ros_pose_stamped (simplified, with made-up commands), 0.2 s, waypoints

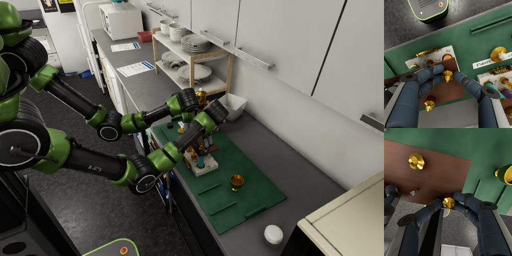R 616 -60 1159, 0 0 -100, 29 -96 0, 22, tips 0 -20 146, 12 19 147, -12 19 147. L 619 64 1158, 0 0 -100, 41 91 0, 18, tips 0 19 144, 12 -16 146, -12 -17 146. Base. Camera 241 -701 1856, 36 70 -62, 89 -46 -1
right_pose: {position: {x: 0.6164, y: -0.0602, z: 1.1591}, orientation: {x: 0.989, y: 0.147, z: 0.001, w: 0.001}}
right_gripper: {position: 0.0218}
right_thumb: {thumb_x: 0.0000, thumb_y: -0.0199, thumb_z: 0.1456}
right_index: {index_x: 0.0115, index_y: 0.0187, index_z: 0.1466}
right_middle: {middle_x: -0.0115, middle_y: 0.0192, middle_z: 0.1469}
left_pose: {position: {x: 0.6186, y: 0.0638, z: 1.1578}, orientation: {x: 0.210, y: 0.978, z: 0.001, w: 0.001}}
left_gripper: {position: 0.0185}
left_thumb: {thumb_x: 0.0000, thumb_y: 0.0191, thumb_z: 0.1438}
left_index: {index_x: 0.0115, index_y: -0.0163, index_z: 0.1463}
left_middle: {middle_x: -0.0115, middle_y: -0.0167, middle_z: 0.1463}
base: {forward: 0.0000, left: 0.0000, turn_left: 0.000}

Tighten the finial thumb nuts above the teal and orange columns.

right_pose: {position: {x: 0.6173, y: -0.0606, z: 1.1582}, orientation: {x: 0.990, y: 0.141, z: 0.001, w: 0.001}}
right_gripper: {position: 0.0117}
right_thumb: {thumb_x: 0.0000, thumb_y: -0.0147, thumb_z: 0.1456}
right_index: {index_x: 0.0115, index_y: 0.0141, index_z: 0.1466}
right_middle: {middle_x: -0.0115, middle_y: 0.0139, middle_z: 0.1469}
left_pose: {position: {x: 0.6189, y: 0.0640, z: 1.1579}, orientation: {x: 0.216, y: 0.976, z: 0.001, w: 0.000}}
left_gripper: {position: 0.0129}
left_thumb: {thumb_x: 0.0000, thumb_y: 0.0153, thumb_z: 0.1434}
left_index: {index_x: 0.0115, index_y: -0.0118, index_z: 0.1447}
left_middle: {middle_x: -0.0115, middle_y: -0.0117, middle_z: 0.1448}
base: {forward: -0.0001, left: 0.0001, turn_left: 0.000}
